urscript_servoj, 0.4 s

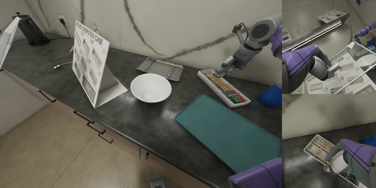R joints 139 84 -106 88 82 -84 94, 475 -512 253, 13 47 -87, 7 -88 -46, 13, tips 15 34 124, 24 60 125, 6 63 126, -10 42 59. L joints 91 48 -5 77 114 -91 -42, 537 280 482, 24 -61 -76, -27 71 -65, 7, tips 16 -33 125, 21 -55 125, 4 -55 125, -12 -53 121. Torso joints 372. Base. Head -14 49. Camera 179 -19 557, 64 -16 -75, -25 -97 0
servoj([2.4277, 1.4623, -1.8486, 1.5284, 1.4335, -1.4725, 1.6472]) # right
rq_move(221) # right
set_thumb([0.015, 0.034, 0.124]) # right
set_index([0.024, 0.060, 0.125]) # right
set_middle([0.006, 0.063, 0.126]) # right
set_ring([-0.010, 0.042, 0.059]) # right
servoj([1.5886, 0.8459, -0.0923, 1.3421, 1.9965, -1.5950, -0.7266]) # left
rq_move(236) # left
set_thumb([0.016, -0.033, 0.125]) # left
set_index([0.021, -0.055, 0.125]) # left
set_middle([0.004, -0.055, 0.125]) # left
set_ring([-0.012, -0.053, 0.121]) # left
set_torso([0.372])
set_base([0.000, 0.000, 0.0000])
set_head([-0.2505, 0.8507])

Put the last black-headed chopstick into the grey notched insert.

servoj([2.4608, 1.1652, -1.9251, 1.3560, 1.4065, -1.4312, 1.5434]) # right
rq_move(223) # right
set_thumb([0.015, 0.033, 0.124]) # right
set_middle([0.007, 0.061, 0.125]) # right
set_ring([-0.010, 0.041, 0.065]) # right
servoj([1.5914, 0.8444, -0.0906, 1.3415, 1.9950, -1.5970, -0.7245]) # left
rq_move(255) # left
set_thumb([0.017, -0.049, 0.120]) # left
set_index([0.021, -0.045, 0.121]) # left
set_middle([0.004, -0.052, 0.124]) # left
set_ring([-0.012, -0.052, 0.120]) # left
set_base([0.000, 0.000, 0.0001])
set_head([-0.2495, 0.8508])
